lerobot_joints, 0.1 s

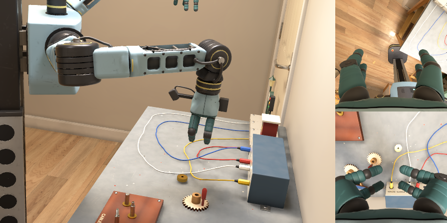R joints 29 102 -24 98 101 -96 -60, 371 -519 132, -3 0 -100, 44 90 -1, 29, tips 19 -23 109, 19 22 109, -19 22 109, -19 -22 109. L joints 139 6 -134 37 -34 111 -68, 529 153 377, 0 0 -100, 0 -100 0, 112, tips 19 66 131, 19 -66 131, -19 -66 131, -19 66 131. Torso joints 636. Base. Camera -19 -1430 582, 29 89 -36, 96 -28 9
{"right_j1.pos": 29.4, "right_j2.pos": 101.7, "right_j3.pos": -24.2, "right_j4.pos": 98.1, "right_j5.pos": 100.9, "right_j6.pos": -95.7, "right_j7.pos": -60.4, "right_grip.pos": 26, "right_thumb_x.pos": 18.6, "right_thumb_y.pos": -22.6, "right_thumb_z.pos": 109.2, "right_index_x.pos": 18.6, "right_index_y.pos": 22.4, "right_index_z.pos": 109.0, "right_middle_x.pos": -18.6, "right_middle_y.pos": 22.5, "right_middle_z.pos": 109.1, "right_ring_x.pos": -18.6, "right_ring_y.pos": -22.4, "right_ring_z.pos": 109.0, "left_j1.pos": 138.8, "left_j2.pos": 5.6, "left_j3.pos": -134.4, "left_j4.pos": 36.9, "left_j5.pos": -33.9, "left_j6.pos": 110.8, "left_j7.pos": -68.1, "left_grip.pos": 100, "left_thumb_x.pos": 18.6, "left_thumb_y.pos": 66.1, "left_thumb_z.pos": 131.0, "left_index_x.pos": 18.6, "left_index_y.pos": -66.1, "left_index_z.pos": 131.0, "left_middle_x.pos": -18.6, "left_middle_y.pos": -66.1, "left_middle_z.pos": 131.0, "left_ring_x.pos": -18.6, "left_ring_y.pos": 66.1, "left_ring_z.pos": 131.0, "t1.pos": 636.5, "forward.pos": 0.0, "left.pos": 0.0, "turn_left.pos": 0.0}

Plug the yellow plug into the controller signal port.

{"right_j1.pos": 30.9, "right_j2.pos": 104.8, "right_j3.pos": -26.6, "right_j4.pos": 99.8, "right_j5.pos": 104.1, "right_j6.pos": -94.5, "right_j7.pos": -60.5, "right_grip.pos": 26, "right_thumb_x.pos": 18.6, "right_thumb_y.pos": -22.7, "right_thumb_z.pos": 108.6, "right_index_x.pos": 18.6, "right_index_y.pos": 22.1, "right_index_z.pos": 108.8, "right_middle_x.pos": -18.6, "right_middle_y.pos": 22.9, "right_middle_z.pos": 108.9, "right_ring_x.pos": -18.6, "right_ring_y.pos": -23.0, "right_ring_z.pos": 108.9, "left_j1.pos": 138.8, "left_j2.pos": 5.5, "left_j3.pos": -134.4, "left_j4.pos": 36.8, "left_j5.pos": -33.9, "left_j6.pos": 110.7, "left_j7.pos": -68.0, "left_grip.pos": 100, "left_thumb_x.pos": 18.6, "left_thumb_y.pos": 66.1, "left_thumb_z.pos": 131.0, "left_index_x.pos": 18.6, "left_index_y.pos": -66.1, "left_index_z.pos": 131.0, "left_middle_x.pos": -18.6, "left_middle_y.pos": -66.1, "left_middle_z.pos": 131.0, "left_ring_x.pos": -18.6, "left_ring_y.pos": 66.1, "left_ring_z.pos": 131.0, "t1.pos": 636.4, "forward.pos": 0.0, "left.pos": 0.0, "turn_left.pos": 0.0}
